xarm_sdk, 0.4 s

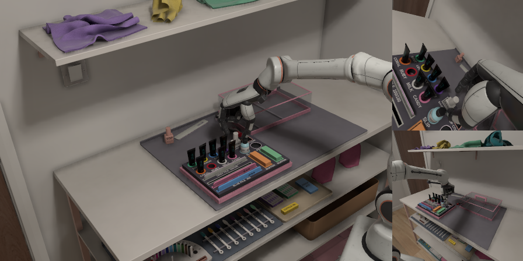R 636 -106 95, 2 1 -100, 100 8 3, 28, tips 21 32 176, 22 99 178, 9 63 99, -14 57 90, -30 56 81. Base. Camera 47 1097 931, 45 -72 -52, -86 -51 -5
arm.set_servo_cartesian([636.2, -106.4, 94.9, 178.5, -0.7, 94.5])
arm.set_gripper_position(173)
arm.move_thumb(21.4, 32.1, 176.4)
arm.move_index(21.8, 99.5, 178.1)
arm.move_middle(9.1, 62.7, 99.1)
arm.move_ring(-13.9, 57.5, 89.8)
arm.move_little(-30.3, 55.9, 80.8)
base.move(0.0, 0.0, 0.0)

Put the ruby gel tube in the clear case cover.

arm.set_servo_cartesian([636.1, -105.9, 99.1, 178.5, -0.7, 94.5])
arm.set_gripper_position(164)
arm.move_thumb(21.3, 33.3, 176.5)
arm.move_index(21.8, 99.0, 178.1)
arm.move_middle(9.1, 62.4, 104.1)
arm.move_ring(-13.8, 56.6, 93.9)
arm.move_little(-30.5, 55.9, 84.1)
base.move(0.1, 0.1, 0.0)
